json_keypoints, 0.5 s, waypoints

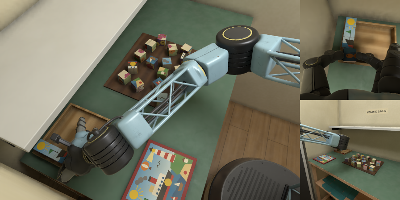R 803 421 69, 59 16 -79, 26 -97 -1, 32, tips 0 -29 158, 30 116 164, 0 26 160, -30 111 168. Camera 482 459 738, 29 -45 -84, -83 -56 1
{"arm": {"points": [732.5, 401.4, 163.6, 796.8, 446.3, 69.1, 810.1, 396.0, 68.6], "thumb": [0.0, -28.9, 157.8], "index": [30.3, 116.1, 164.4], "middle": [0.0, 26.4, 159.6], "ring": [-30.3, 110.6, 167.9]}}

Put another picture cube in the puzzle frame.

{"arm": {"points": [709.0, 410.9, 154.4, 796.9, 444.0, 77.6, 803.6, 407.6, 78.4], "thumb": [0.0, -27.7, 157.5], "index": [30.3, 116.9, 163.1], "middle": [0.0, 24.0, 159.0], "ring": [-30.3, 110.5, 168.0]}}
